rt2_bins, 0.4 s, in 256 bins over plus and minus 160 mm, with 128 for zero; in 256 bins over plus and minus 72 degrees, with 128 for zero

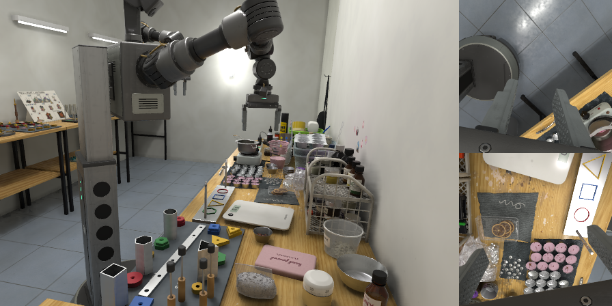R 391 -400 290, 0 0 -100, -92 39 0, 110. L 401 349 370, 0 0 -100, 98 -18 0, 40. Base. Camera -313 -1274 461, 53 81 -24, 84 -54 4

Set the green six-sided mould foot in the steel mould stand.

0 127 128 128 128 128 128 0 129 128 128 128 128 128 163 128 128 103
